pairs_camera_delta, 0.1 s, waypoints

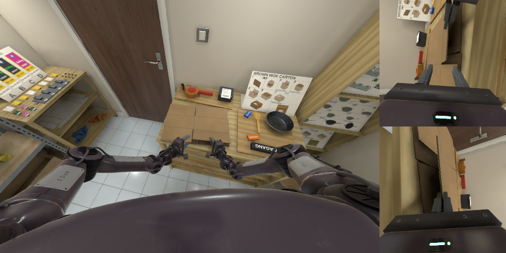R 149 89 877, -26 -54 80, 7 -84 -54, 3. L -14 91 832, 55 -35 76, -8 88 47, 50. Base. Head -6 56. Camera 1628, 0 -56 -83

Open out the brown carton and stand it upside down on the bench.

R: position x=+0 y=-2 z=-4 rotation rx=-1.5 ry=+0.5 rz=+0.4 grip=-3 | L: position x=+19 y=+9 z=-16 rotation rx=+8.1 ry=+1.0 rz=-0.7 | base forward=+0 left=+1 turn_left=+0.0 | head pan=-1.1 tilt=-0.3
